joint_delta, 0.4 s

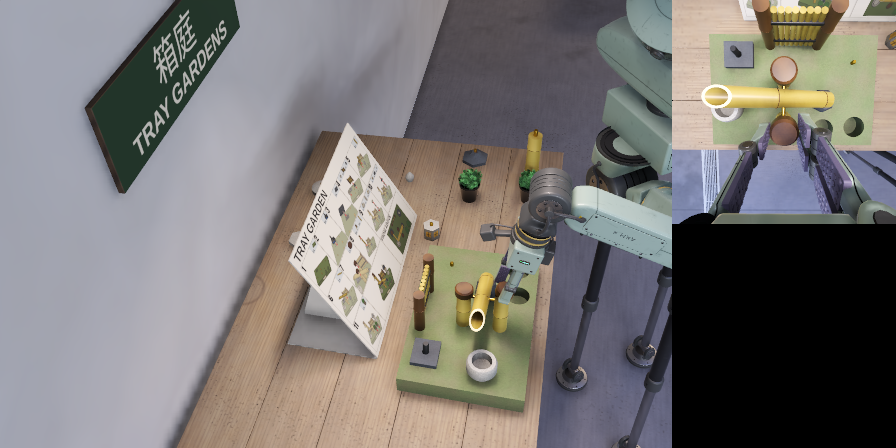R joints -91 103 58 115 63 99 1, 585 162 1014, 18 -13 -98, -57 -82 0, 34. Torso joints 589. Base. Camera 1095 949 2091, -18 -70 -69, -94 33 -10

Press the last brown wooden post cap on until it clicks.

R501494507503507497506467 B500500500
